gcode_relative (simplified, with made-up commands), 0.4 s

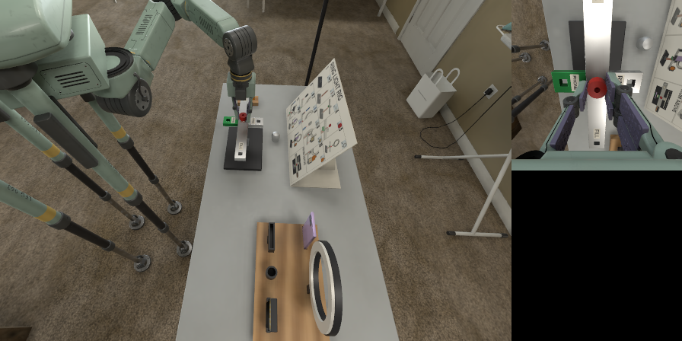R 558 -76 914, 0 0 -100, 91 -41 0, 26. Base. Camera 364 -641 1475, 22 50 -84, 92 -38 2

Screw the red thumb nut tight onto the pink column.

G91 G1 X0.4 Y-0.4 Z-5.8 A0.0 B0.0 C0.0 S0.0
